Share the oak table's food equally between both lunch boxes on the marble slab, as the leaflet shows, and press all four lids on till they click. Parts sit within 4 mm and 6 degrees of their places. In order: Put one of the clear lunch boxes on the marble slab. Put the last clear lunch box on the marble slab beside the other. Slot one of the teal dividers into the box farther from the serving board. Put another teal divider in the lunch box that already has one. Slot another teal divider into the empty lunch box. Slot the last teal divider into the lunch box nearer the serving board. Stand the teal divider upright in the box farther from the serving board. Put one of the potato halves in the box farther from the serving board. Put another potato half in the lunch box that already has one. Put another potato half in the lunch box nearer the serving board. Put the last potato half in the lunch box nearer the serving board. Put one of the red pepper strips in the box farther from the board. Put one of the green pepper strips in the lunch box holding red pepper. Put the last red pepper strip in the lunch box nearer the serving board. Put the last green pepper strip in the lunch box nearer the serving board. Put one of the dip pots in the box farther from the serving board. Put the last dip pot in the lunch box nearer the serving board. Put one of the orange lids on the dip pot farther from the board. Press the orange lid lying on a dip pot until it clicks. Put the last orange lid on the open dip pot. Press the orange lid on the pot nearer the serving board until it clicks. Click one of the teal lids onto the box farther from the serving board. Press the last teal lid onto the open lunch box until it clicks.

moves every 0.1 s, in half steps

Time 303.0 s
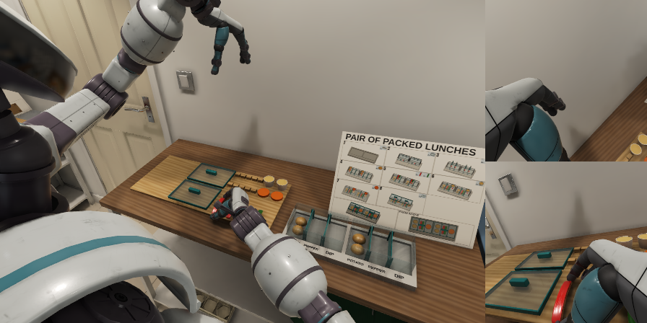C535 R471673430436565542544486589050t521510654i522607655m509555587e549649281 L489557471500600500433500426119t522514652i530370654m506370654e383576462

hold
R500504500502500503500
hold
hold
Rt500501500
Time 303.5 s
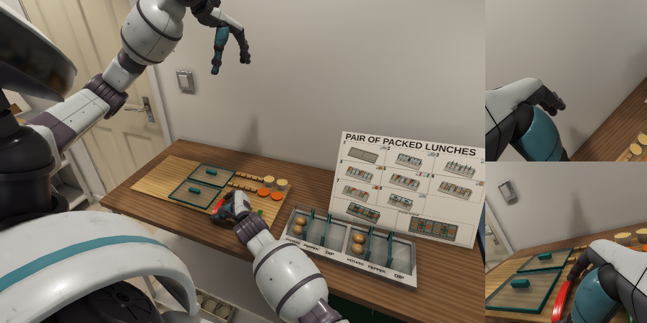C535 R471674429432559544545486588050t523510654i522608655m509555587e548650279 L490557471500600500433500426119t522514652i530370654m506370654e383576462

Ri500499500
Rt500499500i500501500
hold
Rt500499500i500501500
Rt500498500i500501500
Ri500502500
Rt499497500
R500498500i500501500
R500484500i500499500
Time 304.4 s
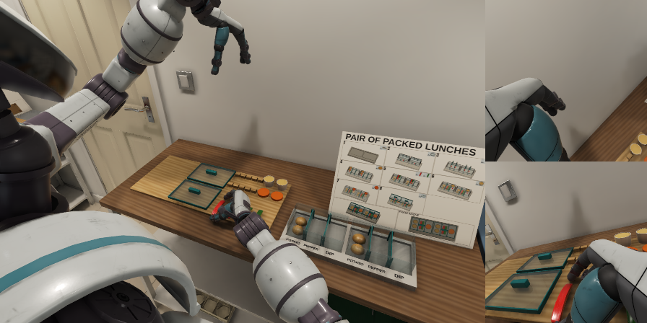C535 R471674429432559544545486588054t523508654i521610655m509555587e548650279 L489557471500600500433500426119t522514652i530370654m506370654e383576462

R500470500i500499500
R500462500t499499500i500500499m500500503
R500464500i500501500m500500504e515482510
R500476500m500500505
hold
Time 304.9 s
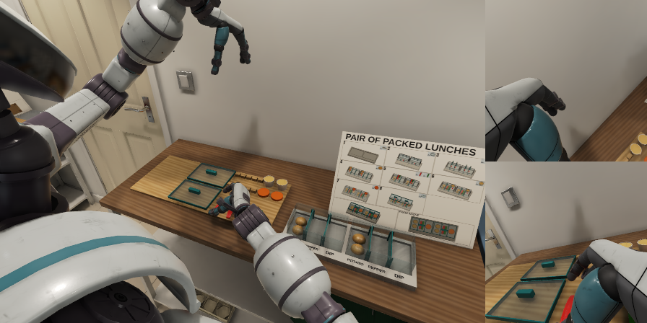C535 R471666429432559544545485588056t522506654i521610655m509555591e551647280 L489557471500600500433500426119t522514652i530370654m506370654e383576462

Rt500499500
hold
R501498502500498500500
R501484502498492497500
R502470503496482493500
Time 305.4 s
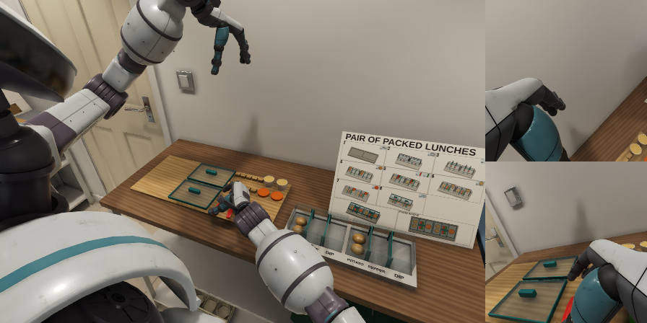C535 R471665429432560542543486589056t521505654i521610655m509555592e553645282 L489557471500600500433500426119t522514652i530370654m506370654e383576462

R502470508496470489500e563408551
R503480510493462485500i500499500e559398560
R502486511492458484500t500503500i500497500e551398565
R502488511492456484500i500496500e538404568
R501492509494456483500i500496500e528410570
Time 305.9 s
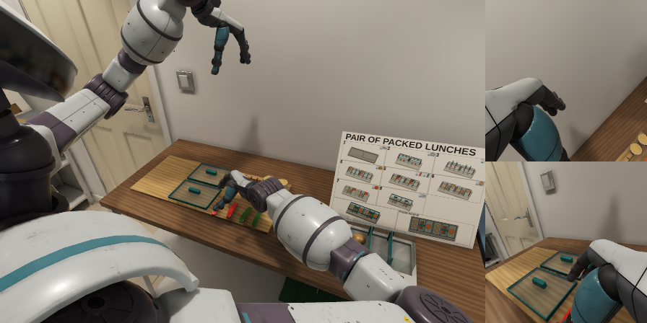C535 R471660430431572513506487599053t522508654i522607655m509555592e566622297 L490557471500600500433500426119t522514652i530370654m506370654e383576462

R501492509496456481500t500504500i500496500e518422569
R499492510496456481500t500507500i500496500
R498496508497456483500t500504500i500496500
R496494509499456482500t500506500i500496500
R496496509500456481500i500495500
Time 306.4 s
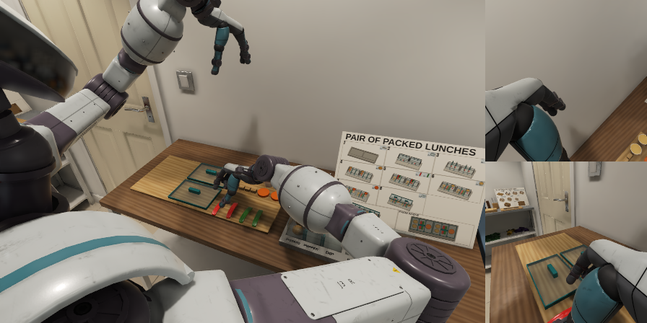C535 R471659431444582487466491593043t522514654i522601655m509555592e566610312 L490557471500600500433500426119t522514652i530370654m506370654e383576462

R495496508503456482500t500507500
R495498508503458482500t500508500i500494500e479484559
R495498508503458482500t500510500i500495500e479478562
R496498509505458481500t500509500i500494500e478478560
R496498509506458483500t499503500i500494500e476480557
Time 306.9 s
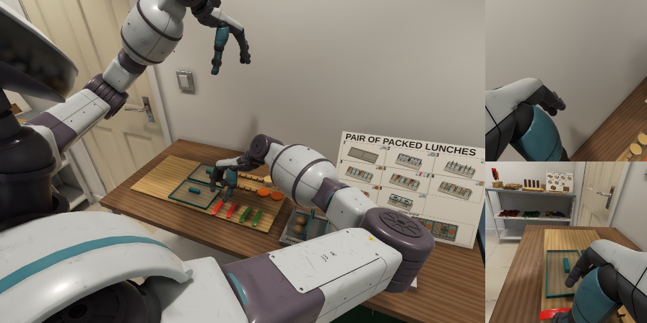C535 R471659433466590473432496573027t522526654i522593655m509555592e560606327 L490557471500600500433500426119t522514652i530370654m506370654e383576462

R495498510508460481500t500503500i501493500
R496504512509460483500t500504500i501494500
R495512515508464486500t500506500i501494500
R497526511504476491500i500494500
R500534507501490495500t500506500i500494500
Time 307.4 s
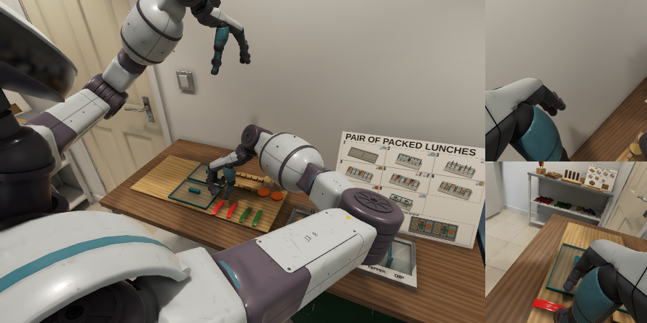C535 R471663435485595472413501550017t521531654i523584655m509555592e553604340 L489557471500600500433500426119t522514652i530370654m506370654e383576462

R501526502t500506500i500494500
R502510499502500499500t500504499i500497499m500500499
Ri500498500m499500501
R500500500t500501500
R498502501
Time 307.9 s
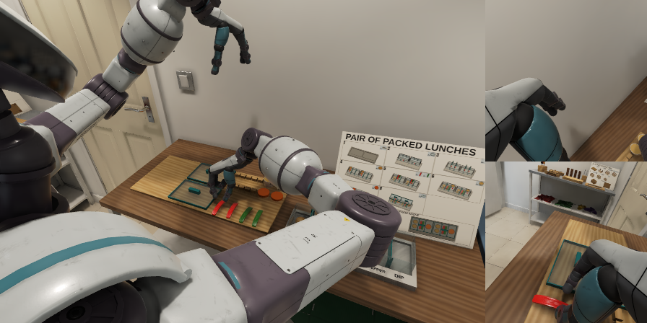C535 R471665435486595472413502550010t521536653i523580655m508555593e553606340 L489557471500600500433500426119t522514652i530370654m506370654e383576462

R500514500
R500526500e496506500
R500534500e494510501
R500530500
R499520498
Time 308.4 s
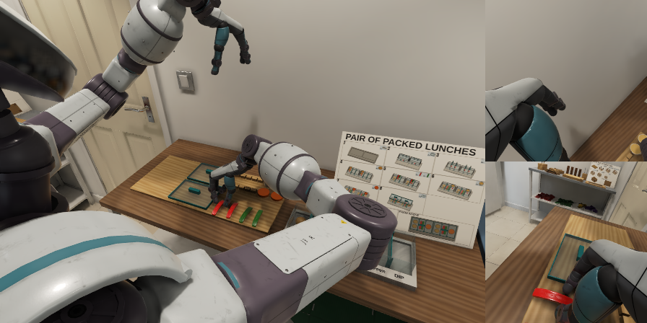C535 R471672435486595472413502550010t522537654i523580655m508555593e551608340 L490557471500600500433500426119t522514652i530370654m506370654e383576462

hold
R500504500500498500500
Rt499503500i500497500
Rt500506500i501494500
hold
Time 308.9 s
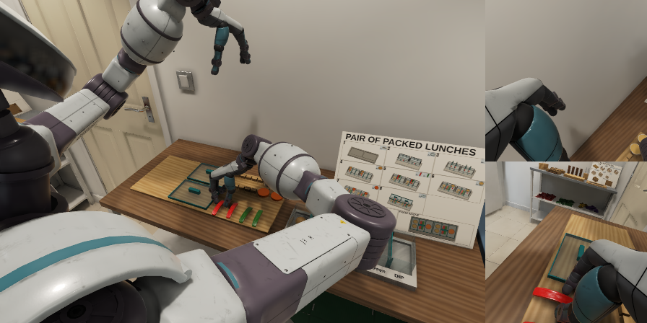C535 R471672435486595472413502549006t522538654i524576655m508555593e551608340 L489557471500600500433500426119t522514652i530370654m506370654e383576462

Rt499507499i501494500
Rt499508499i500494500
Rt499505499i500497499m500500499
Rt500507498i501495498m501500496
R497504499
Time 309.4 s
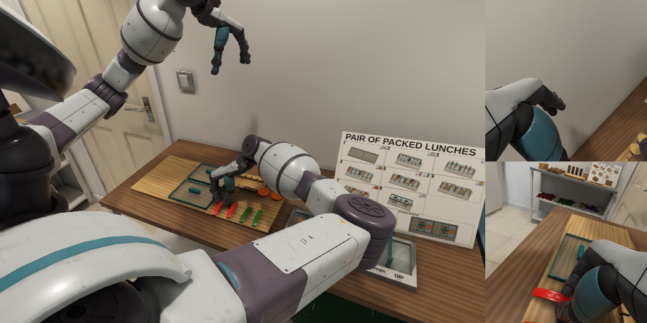C535 R471672435487595472413502549003t522541654i524573655m508555591e551608340 L489557471500600500433500426119t522514652i530370654m506370654e383576462

Rt500509498i501494499m500500496
Rm500500496
hold
Ri501493498m500500496
hold
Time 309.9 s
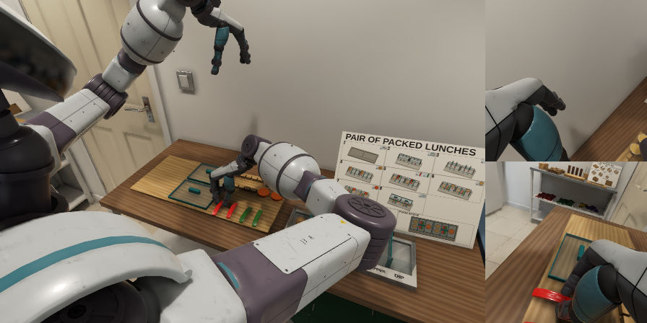C535 R471672435486595472413502549002t522542654i524573656m509555585e551608340 L489557471500600500433500426119t522514652i530370654m506370654e383576462

R498502501
R500492500
R500482500
R500482500t501507498i501494498m500500499
Ri501495498
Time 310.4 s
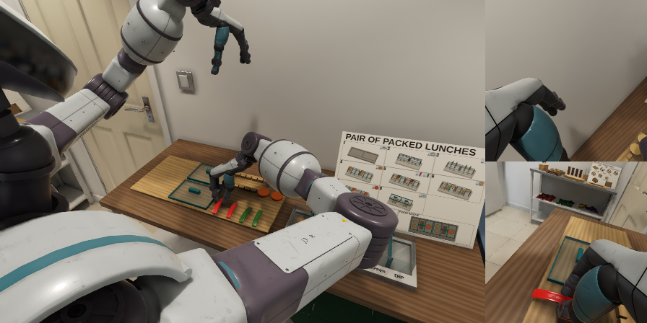C535 R471669435486595472413502549002t522542654i524573655m509555584e552607340 L489557471500600500433500426119t522514652i530370654m506370654e383576462

Rm500500501
hold
R500500500502500499500t501506499
R496494493516502492500
R493488485533502485500
R493482481540502481500e542470456
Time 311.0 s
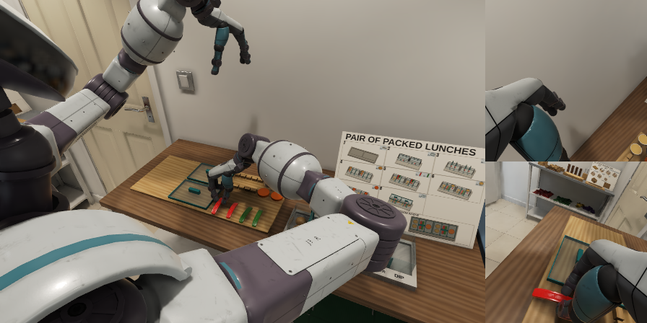C535 R470668435491598483413501550002t522542654i524574655m509555585e555606336 L489557471500600500433500426119t522514652i530370654m506370654e383576462

R493482481540500481500e539468460
R491484482540500481500
R490486483542500480500
R491486485542500480500
R491488482540500481500
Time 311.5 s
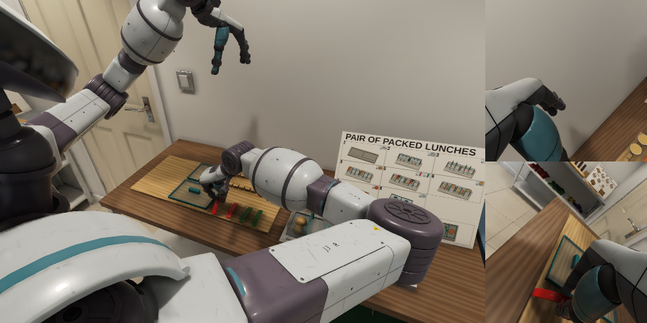C535 R469664432510597520414498551002t522542654i524574655m509555585e563600326 L489557471500600500433500426119t522514652i530370654m506370654e383576462

R491488482540498481500
R492488484542498480500
R492490484542500480500
R492492484542500480500
R493492485540498478500i500494499
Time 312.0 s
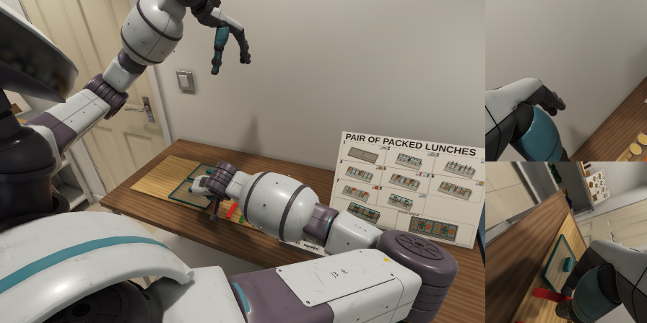C535 R468660429526580554413495549002t522542654i524574655m509555585e564611315 L490557471500600500433500426119t522514652i530370654m506370654e383576462

R495492487537498480500t502507498i501493499m500500499
R495494491524500486500
R498500497510500494500i501493498
Rt501506498i500494498m500500499
R501502502
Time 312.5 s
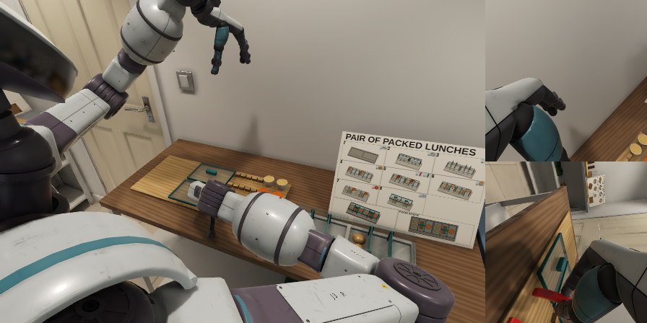C535 R467658428532567567412495547002t523542654i524573656m509555584e563620309 L489557471500600500433500426119t522514652i530370654m506370654e383576462

R501494502m500500501
R503462498
R510430494e520448509
R532416483e535428488
R558424472e543424455
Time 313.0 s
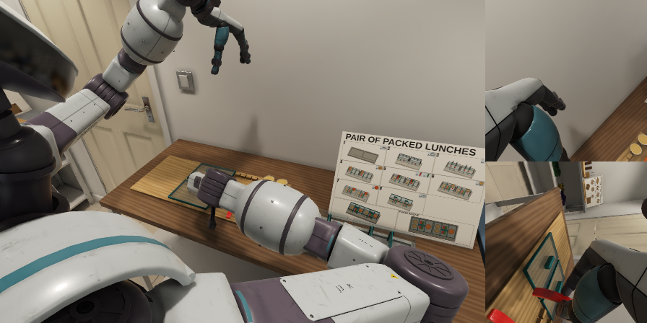C535 R470646426532566567412495547002t523542654i524573656m509555585e567611309 L489557471500600500433500426119t522514652i530370654m506370654e383576462

R583446460e548432420
R598468453e545438396
R605490449e540446383
R606498451i501493498e531448381
R605502449t501507498m500500499e522448382
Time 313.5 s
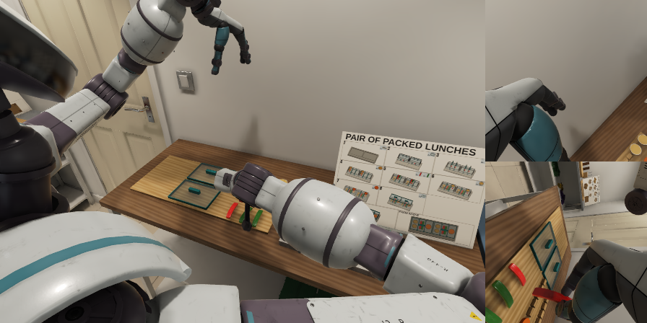C535 R495639414532566567412495547002t523542654i524573656m509555585e578595283 L490557471500600500433500426119t522514652i530370654m506370654e383576462

R605500449e514444384
R605500449e508442388
R604500452m500500499e502440398
R604500452e497438406
R606502451498502501500e493434411
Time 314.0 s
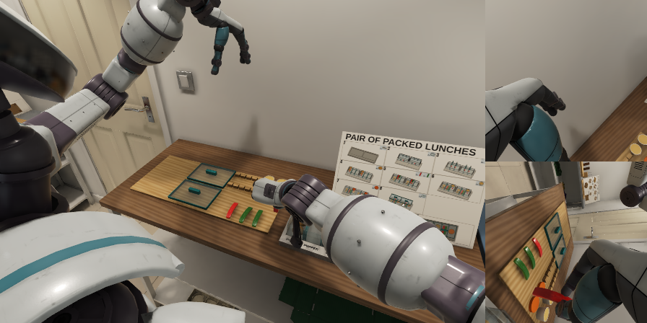C535 R522638401532566568412495547001t523542654i524573655m509555584e579580254 L489557471500600500433500426119t522514652i530370654m506370654e383576462

R605502449
R602500453
R593500456
R586500460e482494443
R586500460e478530436
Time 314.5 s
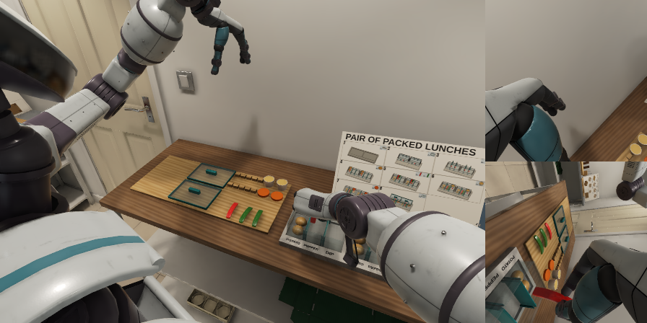C535 R547638388533567567412495547001t523542654i524573655m509555583e575568235 L489557471500600500433500426119t522514652i530370654m506370654e383576462

R592502454e475536436
R598500453e477520442
R601502451
R601504451t500506499
R599510452
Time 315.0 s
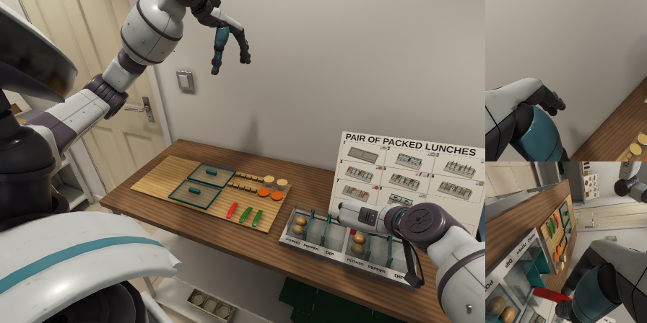C535 R570639377532567567412495547001t523542654i524573655m509555583e569574220 L490557471500600500433500426119t522514652i530370654m506370654e383576462

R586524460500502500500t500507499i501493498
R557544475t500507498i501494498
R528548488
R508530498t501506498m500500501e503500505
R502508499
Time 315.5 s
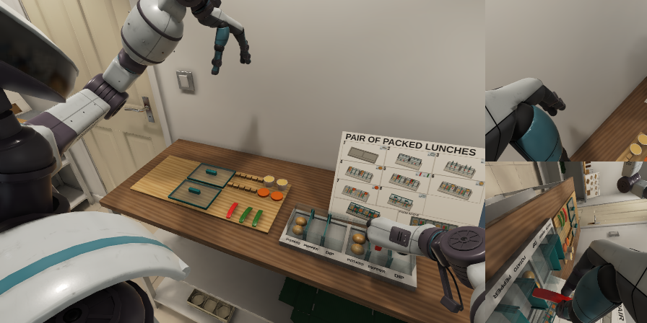C535 R586647370532567567412494548002t522542654i524573655m509555584e568577218 L490557471500600500433500426119t522514652i530370654m506370654e383576462

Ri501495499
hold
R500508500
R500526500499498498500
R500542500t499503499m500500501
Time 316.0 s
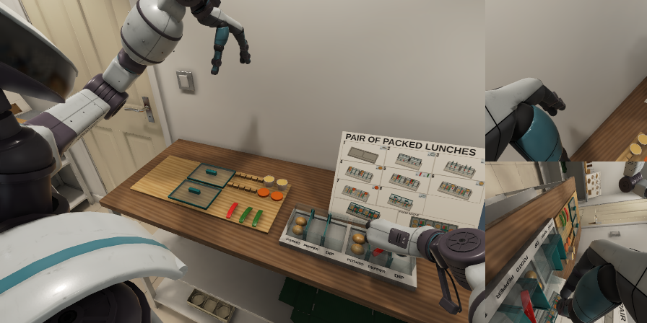C535 R586649369532567567412495547000t523547652i525568654m509555584e568577219 L489557471500600500433500426119t522514652i530370654m506370654e383576462

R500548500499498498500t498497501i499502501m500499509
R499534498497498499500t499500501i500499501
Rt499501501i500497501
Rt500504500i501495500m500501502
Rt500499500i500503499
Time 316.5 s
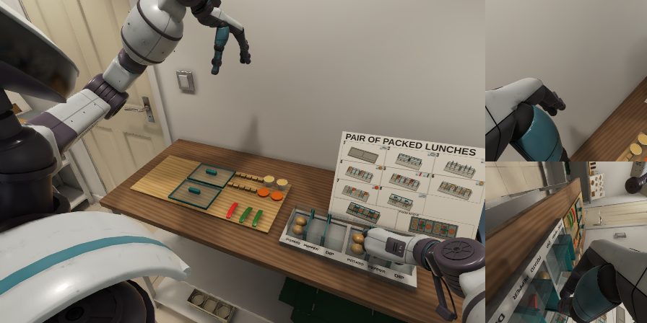C535 R586656369532568566411496546000t521548653i525567656m509554593e569579220 L490557471500600500433500426119t522514652i530370654m506370654e383576462

Rt500494500i499511501
Rt500491500i498512500
Rt500491500i499510500
Ri499504499
hold
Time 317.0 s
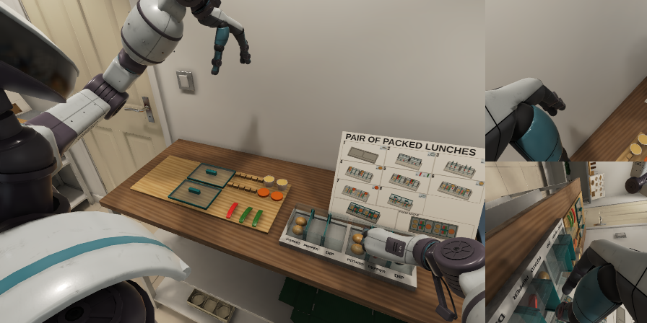C535 R586656369532568566411496546008t521538653i524579655m509555593e569579220 L490557471500600500433500426119t522514652i530370654m506370654e383576462

hold
Rt500499500
R500498500
R500482500
R500468500
R500474500
